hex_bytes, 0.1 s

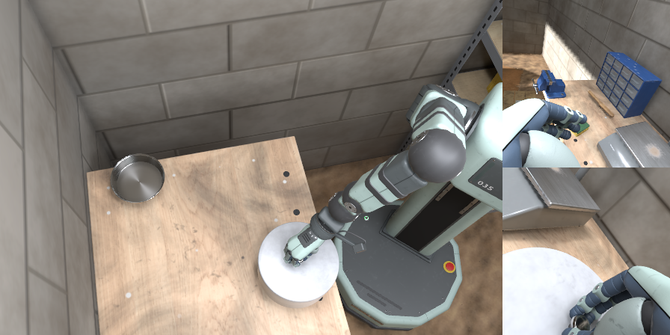R 154 1188 311, -1 99 -10, -88 -6 -47, 9, tips 12 26 104, 17 48 105, 3 49 105, -11 43 102. L 485 824 146, -88 48 -1, -10 -16 98, 81, tips 13 10 103, 18 -89 104, 3 -89 105, -11 -90 102. Camera 1320, 3 91 42, 100 -3 0

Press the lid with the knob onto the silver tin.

807800836800800800FFD800800800800800800800800800800800800800800800800800800000800800800800800800800800800800800800
